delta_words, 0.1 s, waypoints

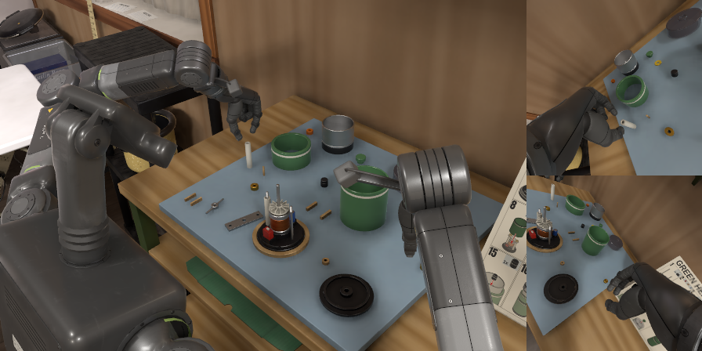R 188 561 586, -1 100 0, 33 0 94, 14, tips 15 32 124, 24 61 126, 6 61 125, -10 40 66, -21 39 59. L -77 627 1037, 0 100 0, -74 0 -67, 14, tips 15 -26 124, 16 -66 125, 6 -44 74, -10 -40 66, -21 -39 59. Base. Camera 745, -4 59 81, 100 6 0

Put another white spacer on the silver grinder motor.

R right 0 cw 1 open 1t500500500i500500500m500500500r500500500l500500500 L down 6 near 1 tipaway 0 close 1t500500500i500501500m500500500r500500500l500500500 B500500500
